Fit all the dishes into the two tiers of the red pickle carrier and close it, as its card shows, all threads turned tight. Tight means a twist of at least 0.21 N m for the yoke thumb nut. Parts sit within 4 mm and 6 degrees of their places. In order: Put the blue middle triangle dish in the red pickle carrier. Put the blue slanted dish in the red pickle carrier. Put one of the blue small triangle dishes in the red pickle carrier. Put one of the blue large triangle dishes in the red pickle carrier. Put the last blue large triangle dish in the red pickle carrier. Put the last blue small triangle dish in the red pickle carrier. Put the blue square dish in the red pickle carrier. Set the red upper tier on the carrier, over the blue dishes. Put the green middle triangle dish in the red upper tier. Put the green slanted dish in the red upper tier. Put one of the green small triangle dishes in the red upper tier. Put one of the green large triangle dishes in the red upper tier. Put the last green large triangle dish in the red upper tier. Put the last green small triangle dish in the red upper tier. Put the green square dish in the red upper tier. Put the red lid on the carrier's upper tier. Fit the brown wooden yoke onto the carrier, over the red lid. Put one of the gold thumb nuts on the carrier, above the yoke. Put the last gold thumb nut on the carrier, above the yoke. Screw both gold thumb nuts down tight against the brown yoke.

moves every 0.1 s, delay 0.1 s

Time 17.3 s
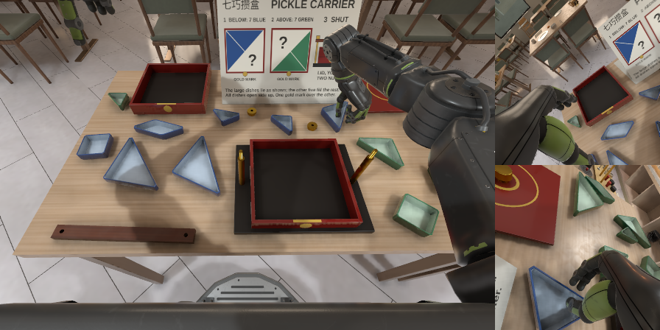C555 R577618378488599505590513458017t515531624i523563625m506563625r490540566l479539560e578557313 L436541355500600500500500400096t515512623i521394624m504394625r487393622l472396602e388534287 E500555

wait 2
R501500499
R501502499
R500502499
R500502498
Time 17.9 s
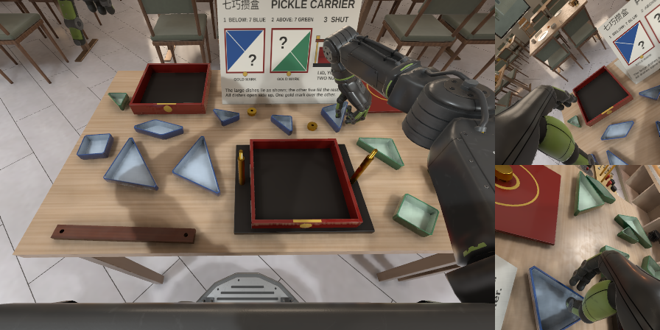C555 R577619379488599505590513458017t515531624i523563625m506563625r490540566l479539560e578557313 L436541355500600500500500400096t515512623i521394624m504394625r487393622l472396602e388534287 E500555

R500502498
R501502498
R501501499
R501501499
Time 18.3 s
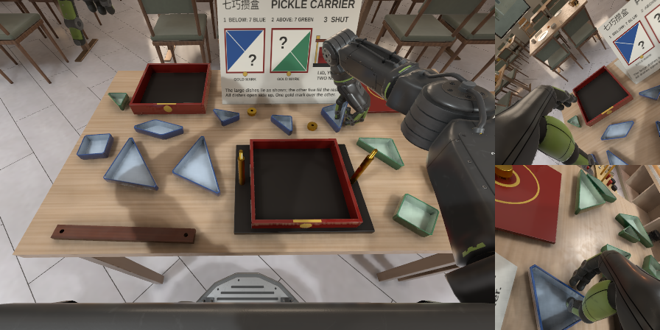C555 R577620378488599505590513458017t515531624i523563625m506563625r490540566l479539560e578558313 L436541355500600500500500400096t515512623i521394624m504394625r487393622l472396602e388534287 E500555

R500501499
R500502498
R500502498
R501501499
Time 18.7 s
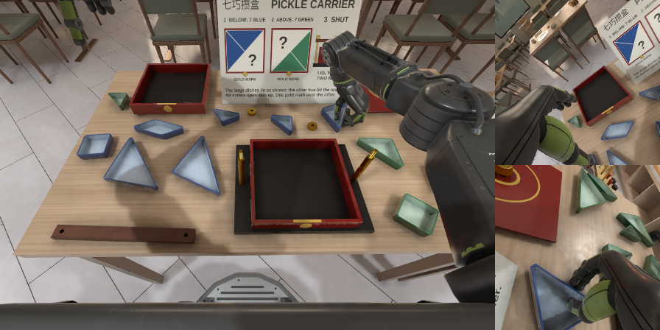C555 R577621378488599505590513458017t515531624i523563625m506563625r490540566l479539560e578559313 L436541355500600500500500400096t515512623i521394624m504394625r487393622l472396602e388534287 E500555

R500501499
R500502498
R500502498
R501499499
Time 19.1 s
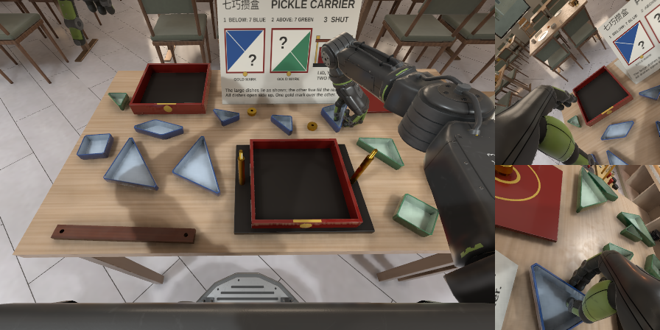C555 R577622378488599505590513458017t515531624i523563625m506563625r490540566l479539560e578559313 L436541355500600500500500400096t515512623i521394624m504394625r487393622l472396602e388534287 E500555

Rm501501500
hold
R500499498
hold
Rt500499500
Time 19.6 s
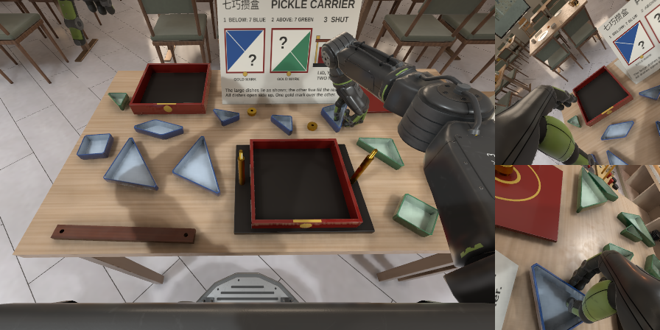C555 R577622378488599505590513458017t515531624i523563625m507564625r490540566l479539560e578559313 L436541355500600500500500400096t515512623i521394624m504394625r487393622l472396602e388534287 E500555

R501498499
R501495499
R500492499
R500494498
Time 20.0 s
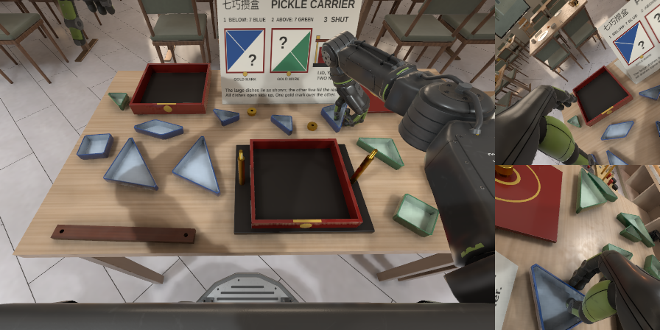C555 R577621379488599505590513458018t515530624i523563625m507564625r490540566l479539560e578559313 L436541355500600500500500400096t515512623i521394624m504394625r487393622l472396602e388534287 E500555

R501497498
hold
hold
Rt500505500i500496500m500495500
hold
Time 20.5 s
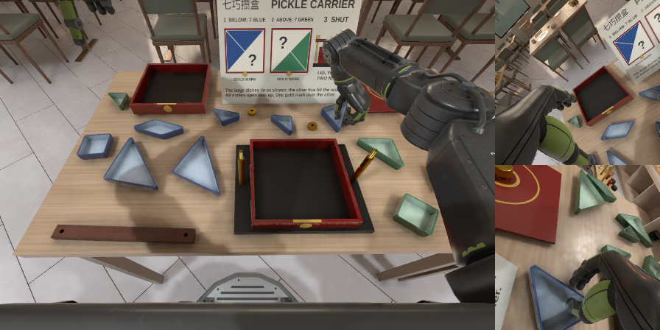C555 R577620378488599505590513458018t515530624i523563625m507564625r490540566l479539560e578558313 L436541355500600500500500400096t515512623i521394624m504394625r487393622l472396602e388534287 E500555

Ri500496500m499494500
Rt500504500i500496500m499494500
Rt500504500i500496500m500494500
Rt500504500i500496500m500494500
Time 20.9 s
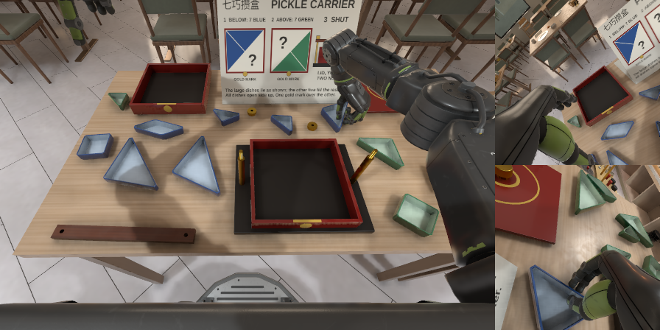C555 R577620378488599505590513458007t515535624i523558625m506557626r490540566l479539560e578558313 L436541355500600500500500400096t515512623i521394624m504394625r487393622l472396602e388534287 E500555

Rt500504500i500496500m500500499
Rt500499500i500496500m500501499
Rt500502499i500500499m500497499
Rt501508497i499498498m500494498r500500499l500500499
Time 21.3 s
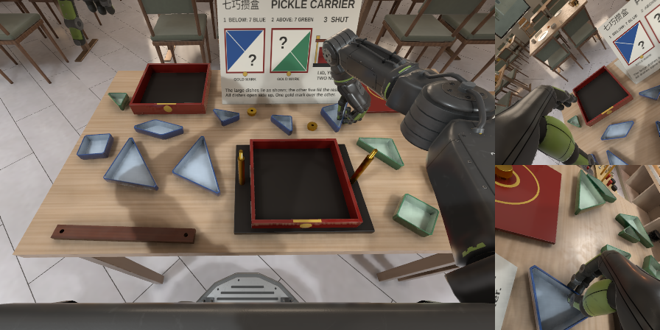C555 R577620378488599505590513458002t515537625i524554626m506555625r490540566l479539560e578558313 L436541355500600500500500400096t515512623i521394624m504394625r487393622l472396602e388534287 E500555

Rt502515495i499495498m499492497r500500497l500500497
Rt502517494i499494498m499491496l501500497
Rr500500497
Rt502515495r500500497l501501498
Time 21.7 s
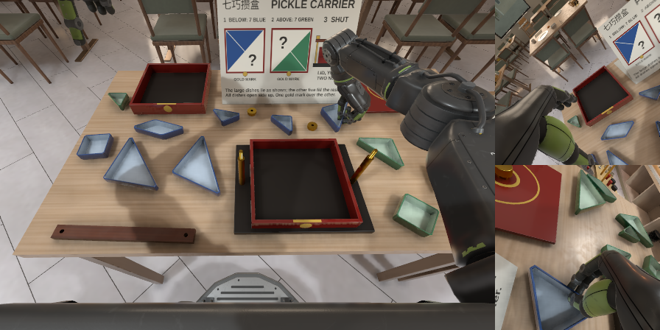C555 R577620378488599505590513458000t515539624i524553625m506553625r490540563l479539557e578558313 L436541355500600500500500400096t515512623i521394624m504394625r487393622l472396602e388534287 E500555

Rl501500498
R500498499r500500497l500500498
R500495498l500500498
R498485497500497500500t501515494r500501497l500500498
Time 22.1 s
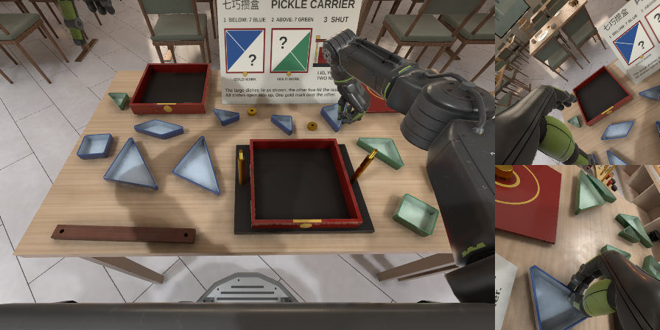C555 R577620378488599505590513458000t515539624i524553625m506552625r490540560l479540555e578558313 L436541355500600500500500400096t515512623i521394624m504394625r487393622l472396602e388534287 E500555

R495476496500493500500
R489472492500487500500l500501498
R484472488500481501500r499501498
R480476485500476501500
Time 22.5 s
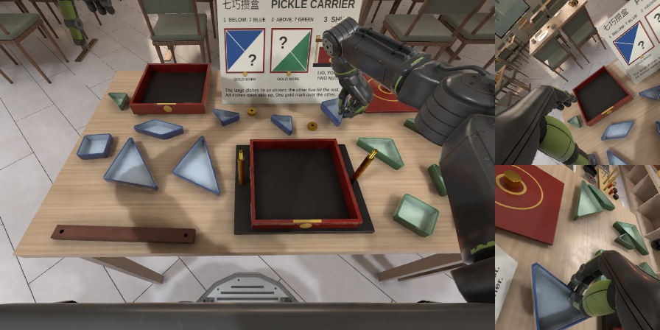C555 R574611377488599504594513469000t515539624i524553625m506552625r490541558l479540552e583554311 L436541355500600500500500400096t515512623i521394624m504394625r487393622l472396602e388534287 E500555

R478480482500473500500e521487491 Le501499501
R478484480500471500500r500502499l500501499e520489491
R478486478499469501500e519490490
R479489477499469501500
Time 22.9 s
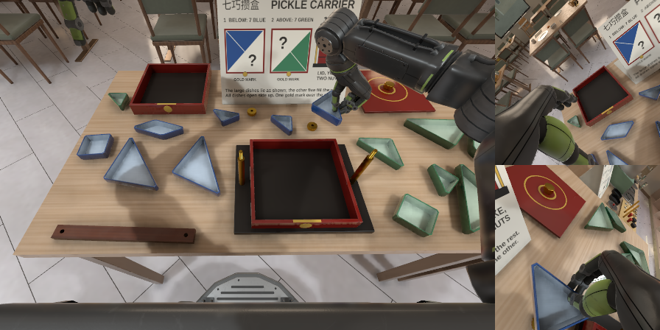C555 R565603370487599499599513508000t515539624i524553625m506552625r490542556l478541551e593550307 L436541355500600500500500400096t515512623i521394624m504394625r487393622l472396602e388534287 E500555

R481492476499470500500
R483491476500470500500
R484494475500470501500
R485495474499469501500
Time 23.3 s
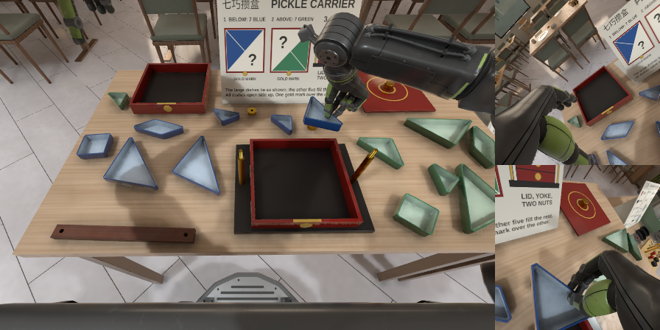C555 R556598360490599493585512552000t515539624i524553625m506552625r490543555l478542550e601546302 L436541355500600500500500400096t515512623i521394624m504394625r487393622l472396602e388533287 E500555

R487496474499470501500e518496486
R489496473500470501500e519496484
R490497472500469500500e518499484
R491498471499469500500e518501483
